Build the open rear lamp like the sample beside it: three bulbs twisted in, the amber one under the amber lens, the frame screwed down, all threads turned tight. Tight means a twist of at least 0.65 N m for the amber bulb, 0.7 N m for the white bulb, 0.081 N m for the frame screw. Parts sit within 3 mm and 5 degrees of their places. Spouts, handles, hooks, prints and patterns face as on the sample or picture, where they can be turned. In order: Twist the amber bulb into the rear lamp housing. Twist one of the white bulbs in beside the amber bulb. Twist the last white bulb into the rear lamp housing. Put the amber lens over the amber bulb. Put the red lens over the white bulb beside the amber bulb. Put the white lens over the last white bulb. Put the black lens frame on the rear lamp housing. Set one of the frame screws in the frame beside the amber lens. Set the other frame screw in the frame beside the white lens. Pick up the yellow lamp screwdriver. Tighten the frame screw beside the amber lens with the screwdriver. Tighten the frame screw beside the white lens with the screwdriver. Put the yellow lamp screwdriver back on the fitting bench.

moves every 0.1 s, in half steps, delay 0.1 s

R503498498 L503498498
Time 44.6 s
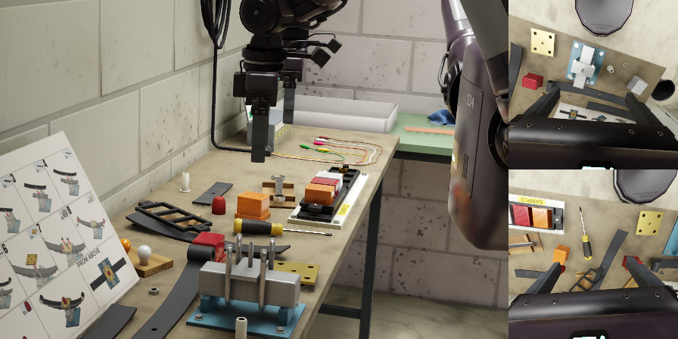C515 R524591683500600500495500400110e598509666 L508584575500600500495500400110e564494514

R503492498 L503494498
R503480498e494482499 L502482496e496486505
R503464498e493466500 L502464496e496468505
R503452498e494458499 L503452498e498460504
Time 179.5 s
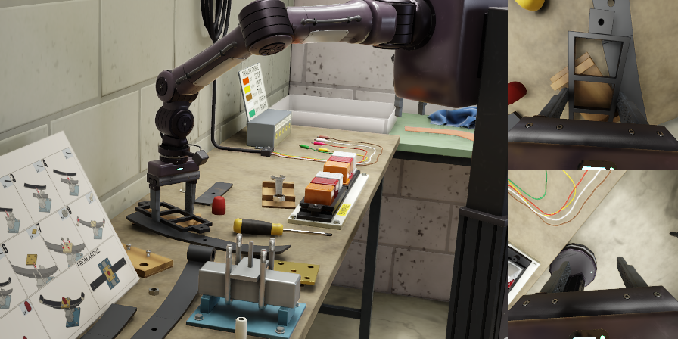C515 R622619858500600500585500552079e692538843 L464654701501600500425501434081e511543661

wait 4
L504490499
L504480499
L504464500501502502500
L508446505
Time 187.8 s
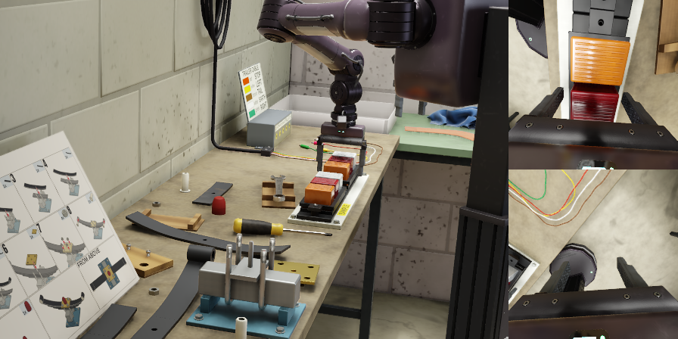C515 R623619858500600500585500552079e692538843 L567648795500600500403500526098e520545749

L496442495500500500460
L494426489500500500460e491448488
L488420479500498500460e492424484
L477432462500496500500e481436466
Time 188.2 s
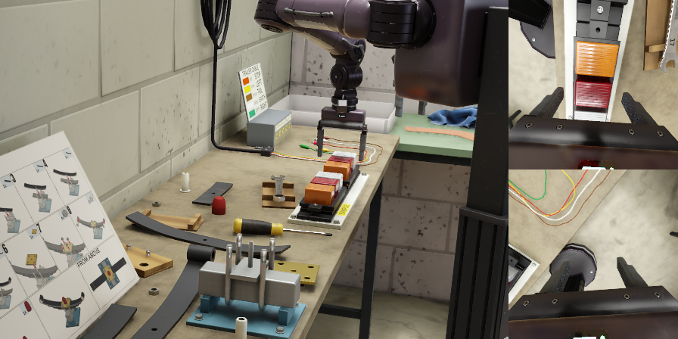C515 R623619859500600500585500552079e692538843 L566636794500600500403500526098e518538747

L465452445500496500500e467462446
L453472430500496500460
L445488420500494500460
L441496415500494500461
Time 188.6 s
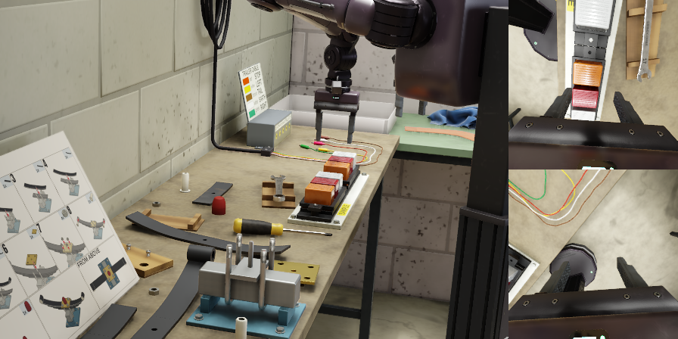C515 R623619858500600500585500552079e692538843 L559625784500600500403500523063e511527735

L440500413498494501500
L442500413498494501500e472496397
L443500415500494500500e480496388
L440500413500494500500e491504384
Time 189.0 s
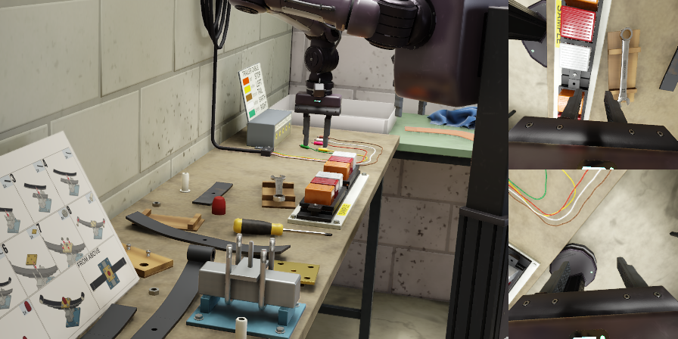C515 R623619858500600500585500552079e692538843 L545624765500600500402500518030e503527712

L439500412498494501500e500510379
L440498413498492501500e509514375
L440498413500492500500e523520378
L440500413500494500500e535534376
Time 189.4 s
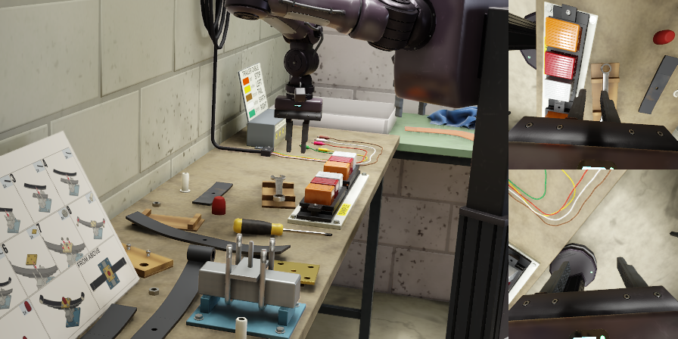C515 R623619858500600500585500552079e692538843 L532624746500600500401500513024e503529684

L443502415500494500500e546540383
L442500413498494501500
L443498417498494501500
L453500430500494500500
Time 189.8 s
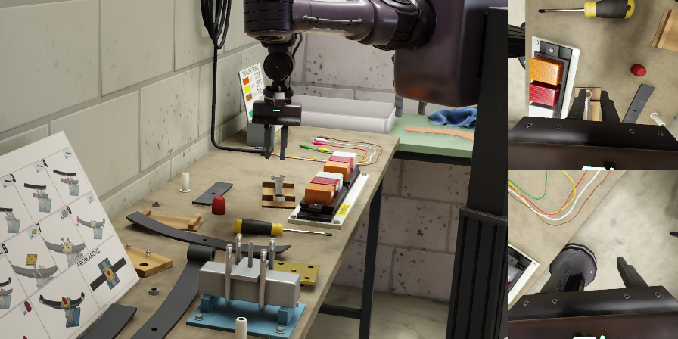C515 R623619858500600500585500552079e692538843 L519624727501600500400501508024e513537657

L462500444501496502500
L465500451499496503500e532508465
L459500443498496501500
L449500427500494500500e541496461
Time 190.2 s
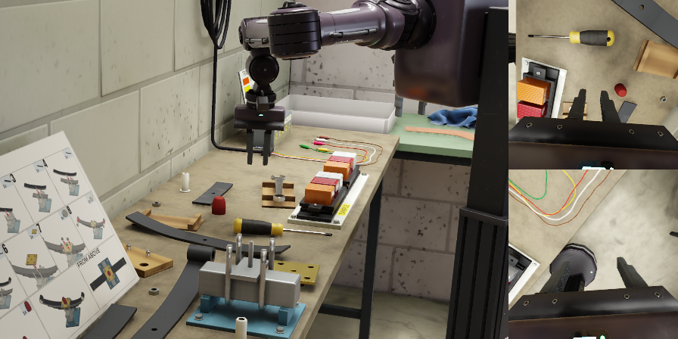C515 R622619858500600500585500552079e692538843 L509625714500600500400500505024e524543644

L443500417500492500500e542480463
Re496498500 L441498411498494501500e537470473
Re496498500 L441498415501494502500e529468481
L443500417501494502500
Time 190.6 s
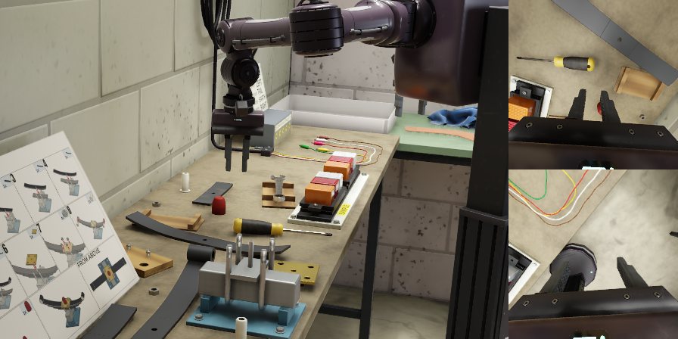C515 R622619858500600500585500552079e692537843 L497625697501600500400501500024e534540636

L443498417500494500500e513466495
L441498417498494501500e500458504
L443500417498494501500e496472506
L443498415501494502500e497490503
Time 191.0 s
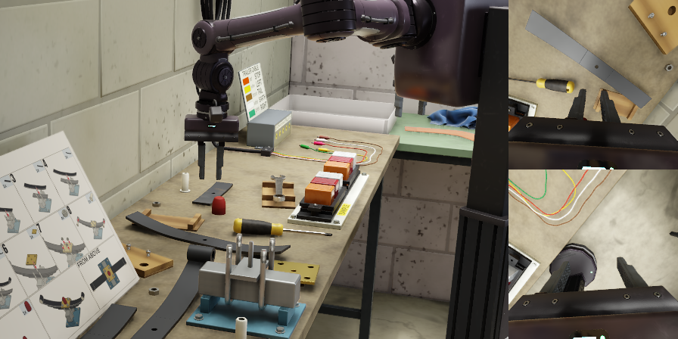C515 R622619858501600500585500552079e692538843 L484625678501600500400501496024e537532634

L443498415501492502500e491500505
L445500416500492500500e483502511
L446502418498494501500e474506516
L445506422498494501500e472514517
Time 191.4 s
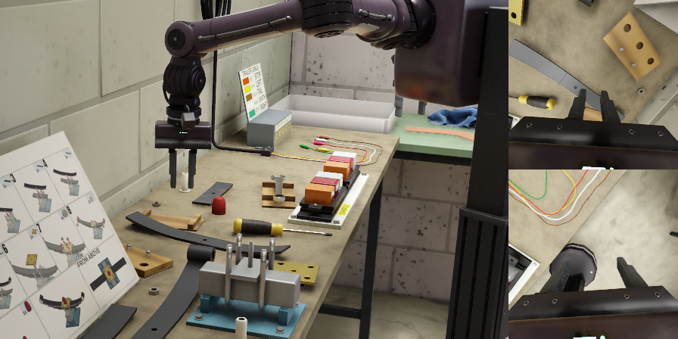C515 R622619858500600500585500552079e692538843 L470625659501600501400501490024e536531636

L453522432
L465542447500496500500
L478556463499494503500
L488564479499496503500
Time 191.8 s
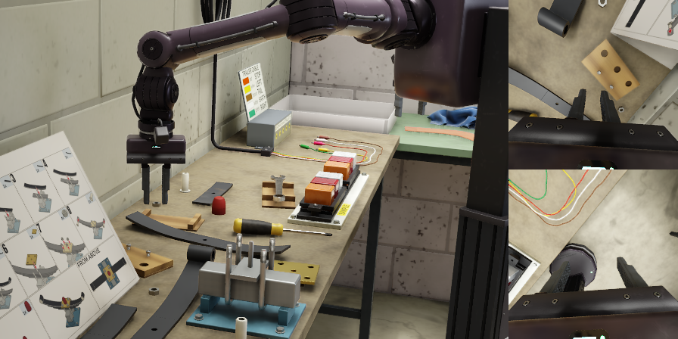C515 R622619858500600500585500552079e692538843 L460630644501600501401501487024e528535640

L496556489
L500538496500498500500
L503518497
L502506499
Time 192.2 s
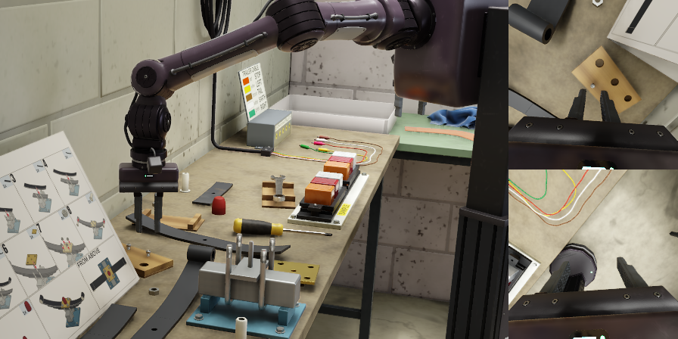C515 R622619858500600500585500552079e692538843 L457642641501600500401501484024e524538644

hold
hold
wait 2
L504496500
L506496504
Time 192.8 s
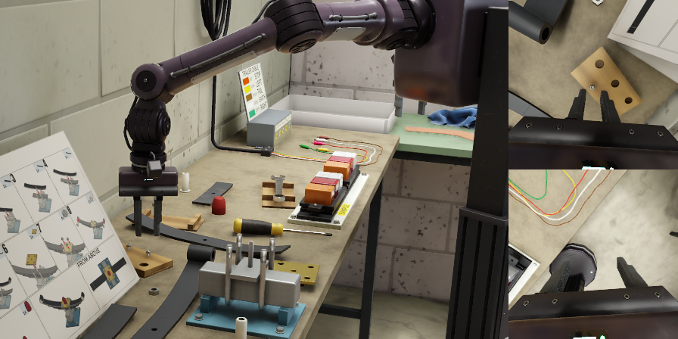C515 R622619858500600500585500552079e692538843 L457643641501600500401501484024e523539645

hold
hold
hold
L503512501
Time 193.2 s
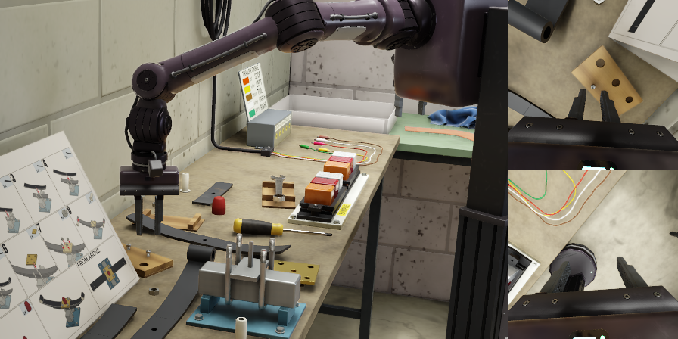C515 R622619858500600500585500552079e692538843 L458643641501600500401501484024e524539644

L503526501
L504536500
L504538500
L503528501
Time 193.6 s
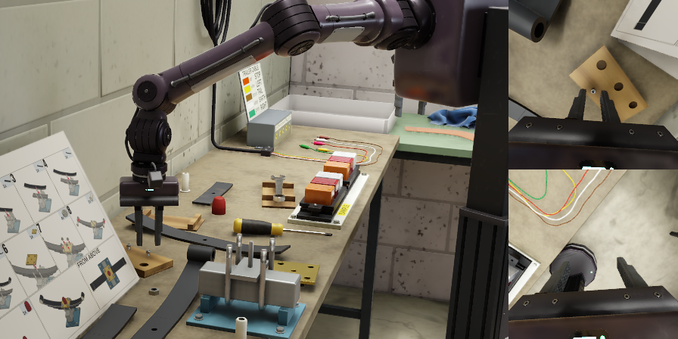C515 R622619858500600500585500552079e692538843 L458650642501600500401501484024e522540646

L502514499499500503500
hold
hold
hold
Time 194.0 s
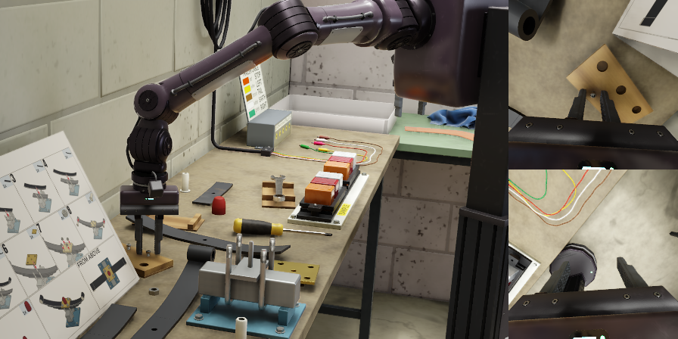C515 R622619858500600500585500552079e692538843 L458653642500600500401500484024e521542647

L503498501500500500493
hold
hold
L502498499500500500493
L504498499500500500493
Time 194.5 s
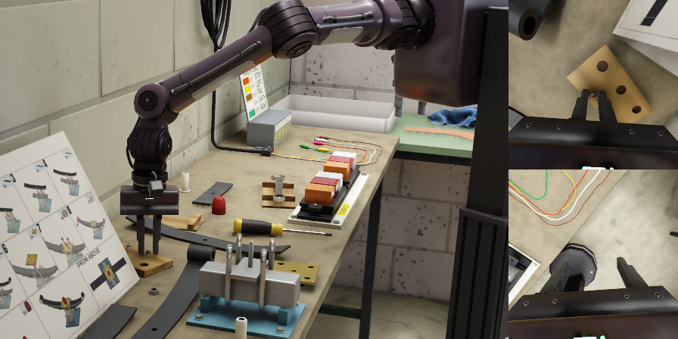C515 R622619858501600500585500552079e692538843 L458653642500600500401500484017e521542647

L504498499500500500496
L504498499500500500497
hold
L503498501500500500497
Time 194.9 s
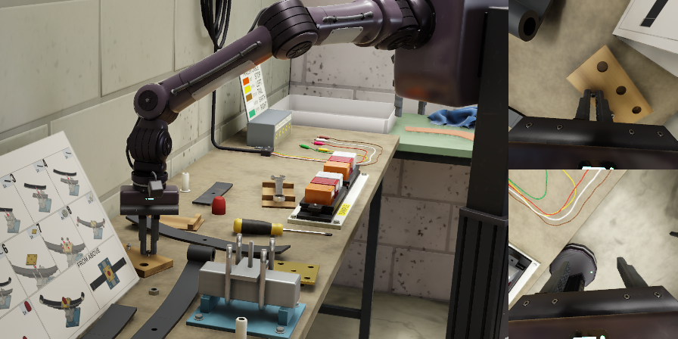C515 R622619858500600500585500552079e692538843 L458653642500600500401500484008e521542647

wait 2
L502494499
L502486499
L503476501
L505468502
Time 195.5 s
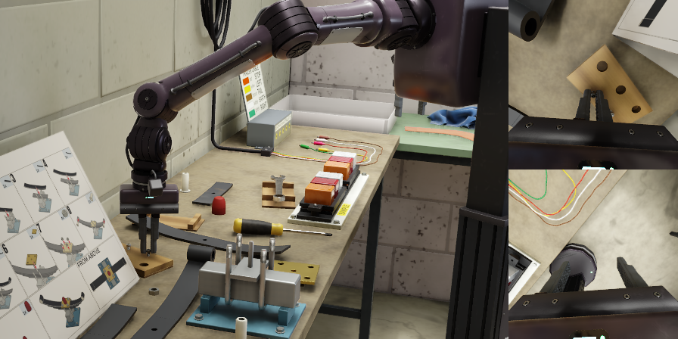C515 R622619858501600500585500552079e692538843 L458652642500600500401500484008e521541647

L511456507
L516444515500502500500
L526434529500504500500
L535432542500506500500
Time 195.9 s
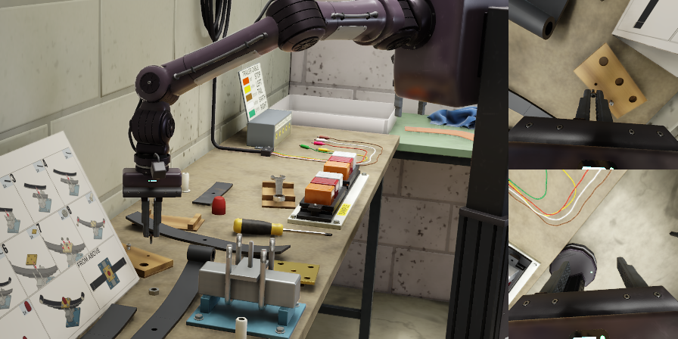C515 R622619858501600500585500552079e692538843 L459643643500600500401500485008e525537643

L546440553500508500500
L553454561500508500500e536482476
L560472569500506500500e531492480
L563488577502506499500
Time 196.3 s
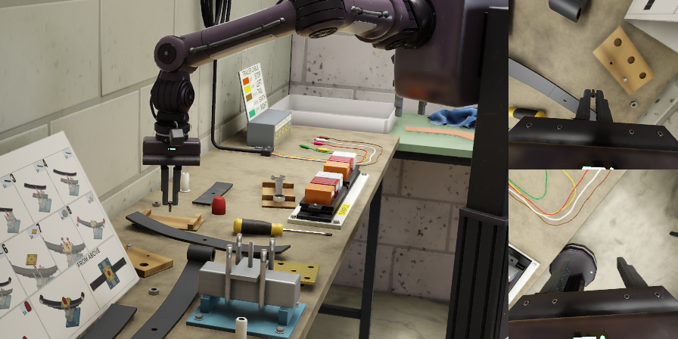C515 R622619858500600500585500552079e692538843 L468630655500600500400500490008e534531637

L566496580502508499500
L567498582500508500500
L567498582500508500500
L568498579501506497500
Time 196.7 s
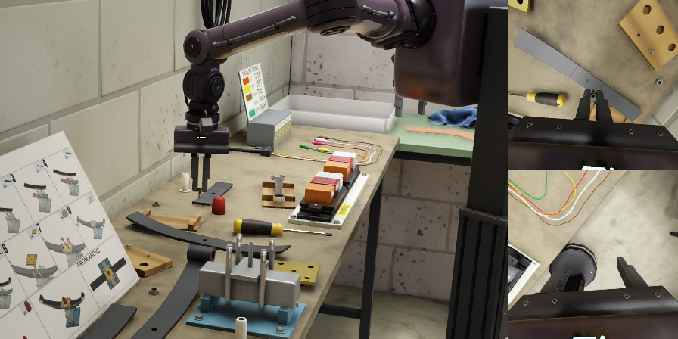C515 R622619858500600500585500552079e692538843 L482629673499600500400499496008e538529634

L568500579501506497500
L567500582500508500500e480518510
L567500582500508500500
L566498580502508499500
